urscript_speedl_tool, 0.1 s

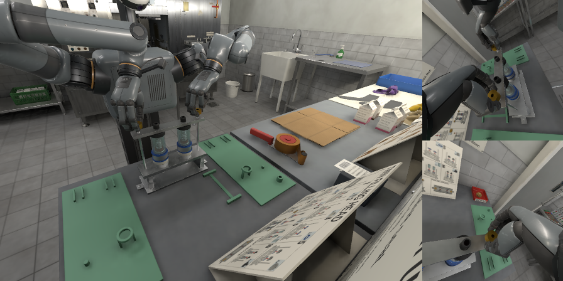R -212 277 504, 6 100 -4, -10 -3 -99, 22, tips 17 27 123, 25 66 125, 6 64 124, -14 43 56. L -38 278 621, 0 100 0, 55 0 84, 21, tips 17 -27 123, 25 -66 124, 6 -64 125, -14 -43 56. Base. Camera 527, 2 55 84, 100 -4 0

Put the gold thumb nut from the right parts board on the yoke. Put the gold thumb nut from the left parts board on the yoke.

speedl(in_tool([0.000, 0.003, 0.007, 0.00, 0.00, 0.00]), a=5) # right
rq_move(237) # right
set_thumb([0.000, 0.000, 0.000]) # right
set_index([0.000, 0.000, 0.000]) # right
set_middle([0.000, 0.000, 0.000]) # right
set_ring([0.000, 0.000, 0.000]) # right
speedl(in_tool([0.002, 0.002, 0.008, 0.00, 0.00, 0.00]), a=5) # left
rq_move(238) # left
set_thumb([0.000, 0.000, 0.000]) # left
set_index([0.000, 0.000, 0.000]) # left
set_middle([0.000, 0.000, 0.000]) # left
set_ring([0.000, 0.000, 0.000]) # left
set_base([0.000, 0.000, 0.00])
